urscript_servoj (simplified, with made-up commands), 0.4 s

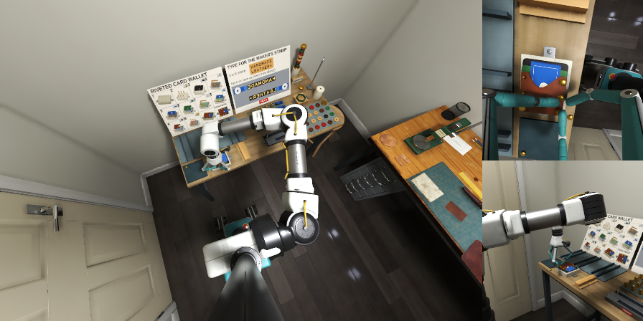R joints 105 24 -108 103 -85 74 94, 453 10 22, 0 0 -100, -96 29 0, 15, tips 0 -13 165, 12 6 166, -13 7 165. Torso joints 289. Camera 106 -23 968, 34 -11 -93, -30 -95 0
servoj([1.8240, 0.4187, -1.8844, 1.8043, -1.4815, 1.2981, 1.6418])
rq_move(234)
set_thumb([0.000, -0.013, 0.165])
set_index([0.012, 0.006, 0.166])
set_middle([-0.013, 0.007, 0.165])
set_torso([0.289])

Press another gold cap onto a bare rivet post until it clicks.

servoj([1.7992, 0.2974, -1.8638, 1.8050, -1.4966, 1.2956, 1.5688])
rq_move(228)
set_thumb([0.000, -0.016, 0.167])
set_index([0.013, 0.007, 0.167])
set_middle([-0.014, 0.008, 0.167])
